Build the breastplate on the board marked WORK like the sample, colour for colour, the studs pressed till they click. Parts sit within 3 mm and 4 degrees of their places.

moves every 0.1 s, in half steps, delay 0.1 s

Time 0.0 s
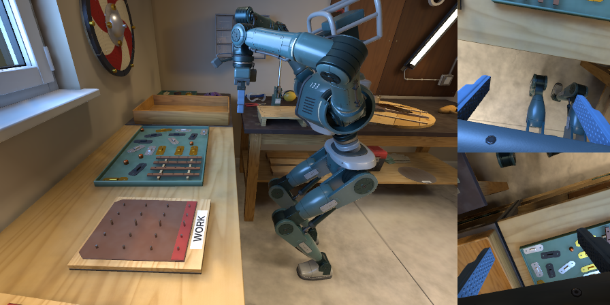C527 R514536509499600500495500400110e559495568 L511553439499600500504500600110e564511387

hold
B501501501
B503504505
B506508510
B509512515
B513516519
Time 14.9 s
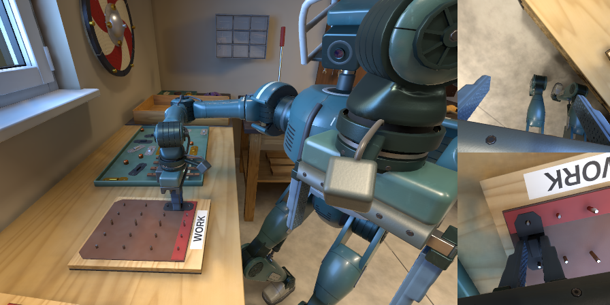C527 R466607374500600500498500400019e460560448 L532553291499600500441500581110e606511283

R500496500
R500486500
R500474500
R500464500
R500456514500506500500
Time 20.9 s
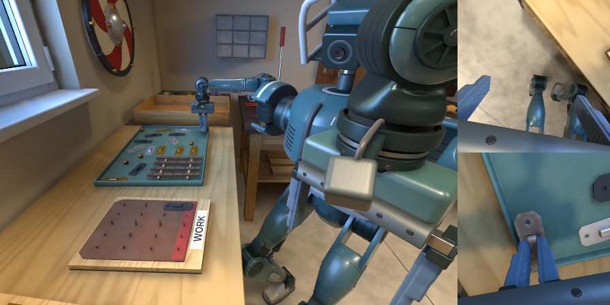C527 R469604523500600500400500500011e544550518 L532553291499600500441500581110e606511283

R499448431499476499500e492492500
R497464404500472500500e487500501
R497480393500470500500e479502501
R496490388499470499500e472500503
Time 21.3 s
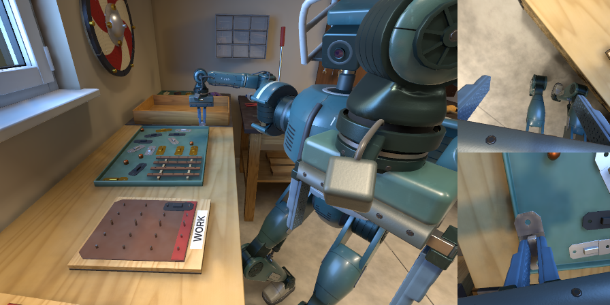C527 R469594509500600500401500484011e543548518 L532553291499600499441500581110e606511283

R497498387499470499500e459504501
R497500387500470500500
R497500387499470501500
R499500388499470499500
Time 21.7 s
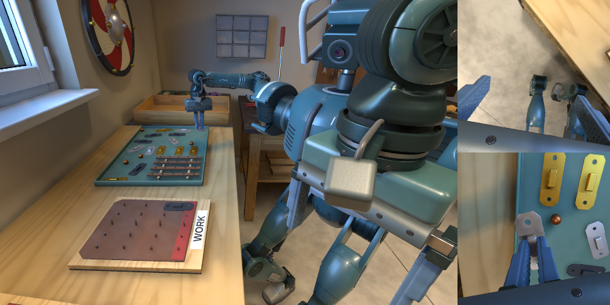C527 R468592483500600501408500460011e531548518 L532553291499600499441500581110e606511283

R499500388499470499500
R499502388499470499500
R497500387497470500500e401514474
R497500390500470500500e393516463
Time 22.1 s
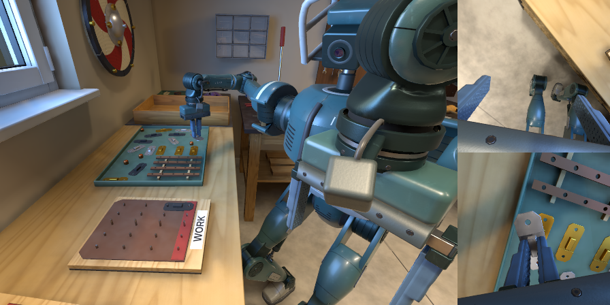C527 R468592462500600501418500443011e518548516 L532553291499600499441500581110e606511283

R497500390500470500500e390518455
R499502388499470499500
R496500388497470500500
R497500387499470501500
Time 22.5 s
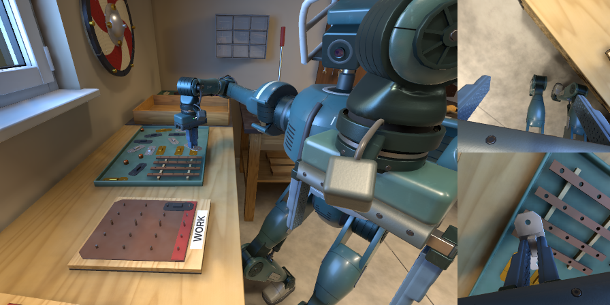C527 R467592438500600500432501427011e495551506 L532553291499600499441500581110e606511283

R496500388499470501500
R496500388500470500500
R497500387500470500500
R497500387500470500500
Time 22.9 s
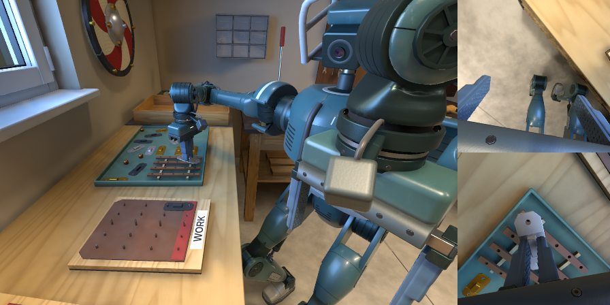C527 R466592414500600500450500413011e474556486 L532553291499600499441500581110e606511283

R499500388499470501500e448506388
R496502388497470500500e461502392
R496506388497470500500e470492394
R497512390499470501500e479484397 Le503494500
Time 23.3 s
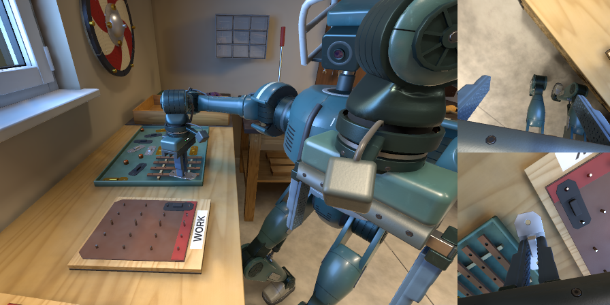C527 R466592387501600500473501404011e461557457 L532553291499600499441500581110e606510283

R497524398499470501500e487494402
R497534412497474500500e494508421 Le499506501
R499542442499480499500
R499540470499486501500
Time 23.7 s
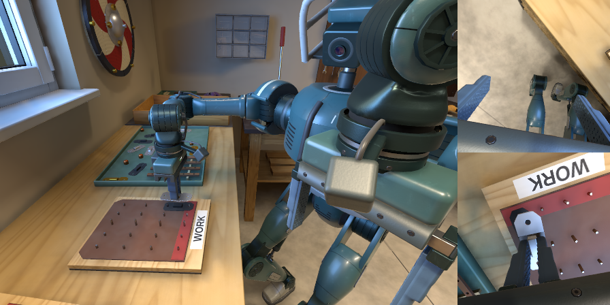C527 R466597369500600500491500400011e460556442 L532553291499600499441500581110e606510283

R499524490499492501500
hold
hold
hold
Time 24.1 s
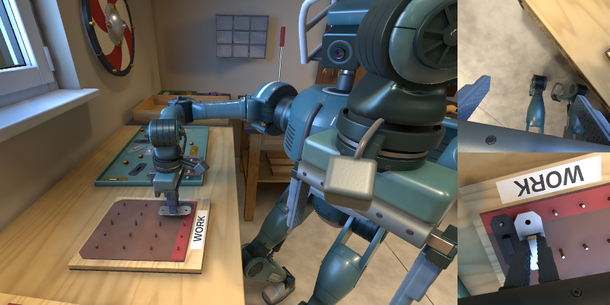C527 R465602365500600500498500400011e460559439 L532553291499600499441500581110e606511284

hold
R501504501
R501506501
hold
hold
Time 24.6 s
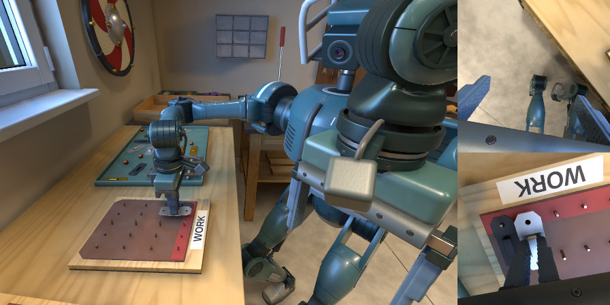C527 R466603365500600500498500400011e460559439 L532553291499600500441500581110e606511283

hold
R499502501
R499506501
R500510500
R500512500
R500514500
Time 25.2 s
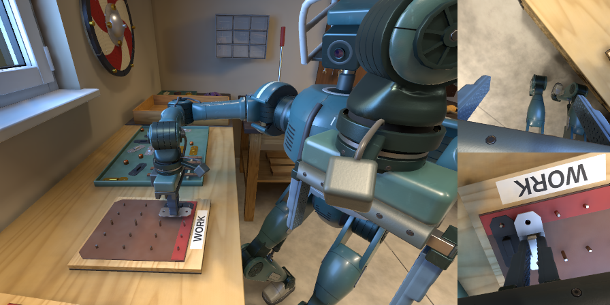C527 R465604365500600500498500400011e460560439 L532553291499600500441500581110e606511283

R500514500
R500510500
R500506500
hold
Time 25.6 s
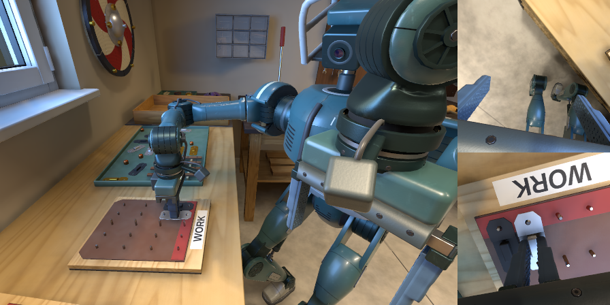C527 R465607365500600500498500400011e460561439 L532553291499600500441500581110e606511283

hold
R500502500500500500510
R500502500500500500508
hold
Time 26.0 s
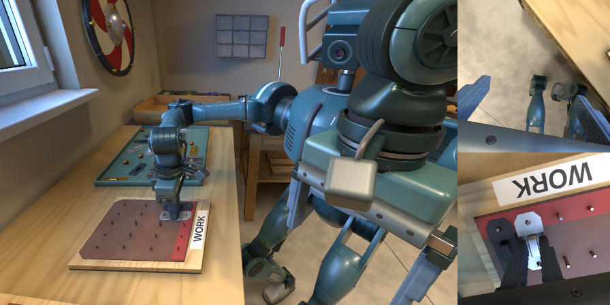C527 R465607365500600500498500400020e460561439 L532553291499600499441500581110e606511283

hold
R500494500
R500486500
R500474500
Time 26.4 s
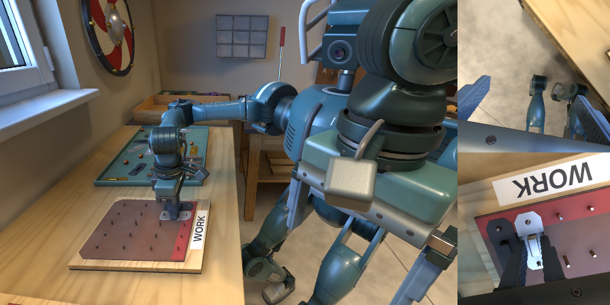C527 R465607365500600500498500400019e460561439 L532553291499600500441500581110e606511283

R500464500
R500456511500506500500
R500454531500518500500
R499462555500528500500
